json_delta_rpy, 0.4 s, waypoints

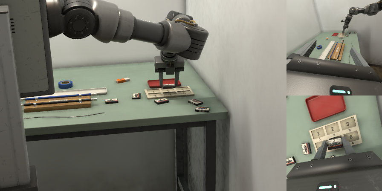R 496 -649 55, 40 -8 -91, -21 -98 -1, 49. L 501 51 227, 18 -98 -7, -93 -15 -34, 110. Camera -1233 -123 631, 92 -22 -33, -25 -97 -4

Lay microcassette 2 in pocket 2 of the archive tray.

{"right": {"position": {"x": 54.8, "y": -8.1, "z": -11.9}, "rotation": {"roll": -0.6, "pitch": -0.3, "yaw": 4.7}, "grip": 0.35}, "left": {"position": {"x": 0.6, "y": 0.8, "z": -0.3}, "rotation": {"roll": -0.1, "pitch": 0.0, "yaw": 0.0}}}
